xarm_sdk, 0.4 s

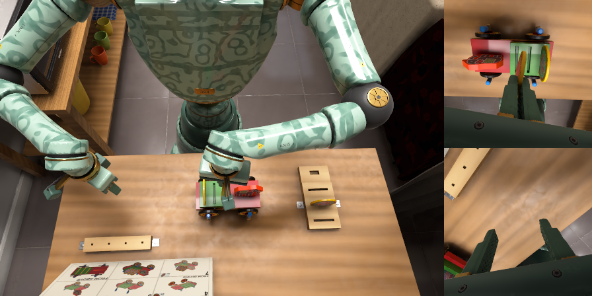R 420 -266 169, 0 1 -100, -53 -85 -1, 60. L 428 55 208, -1 0 -100, -17 -99 0, 4. Base. Camera 640 38 885, -42 2 -91, 1 100 1
right.set_servo_cartesian([419.7, -265.9, 169.0, -179.7, 0.4, -31.9])
right.set_gripper_position(463)
left.set_servo_cartesian([428.4, 54.7, 207.7, -179.9, 0.3, -9.6])
left.set_gripper_position(29)
base.move(0.0, 0.0, 0.0)

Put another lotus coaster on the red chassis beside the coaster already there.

right.set_servo_cartesian([419.7, -266.0, 169.0, -179.6, 0.5, -31.9])
left.set_servo_cartesian([423.1, 28.0, 162.6, -180.1, 0.5, 1.6])
left.set_gripper_position(0)
